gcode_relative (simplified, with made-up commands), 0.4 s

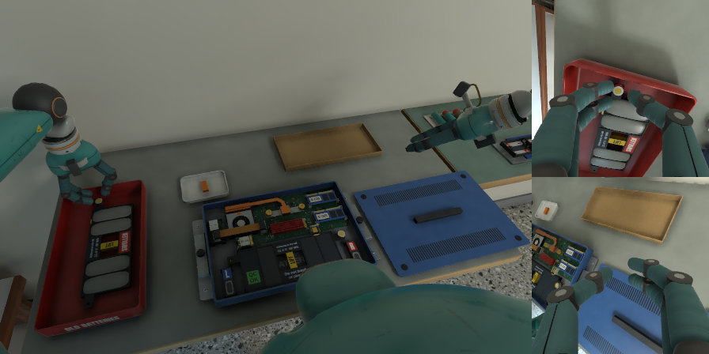R 442 -316 141, 42 49 -76, 46 -84 -28, 19, tips 0 -18 145, 12 17 147, -12 17 147. L 546 382 46, 0 1 -100, 22 -97 -1, 17, tips 0 18 145, 12 -16 147, -12 -17 146. Base. Camera 49 127 592, 63 -17 -76, -24 -97 2

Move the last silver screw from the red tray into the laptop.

T1 G91 G1 X0.0 Y0.0 Z0.0 A0.0 B0.0 C0.0 S18.6
T2 G91 G1 X-0.1 Y0.1 Z-9.6 A0.0 B0.0 C0.0 S17.7
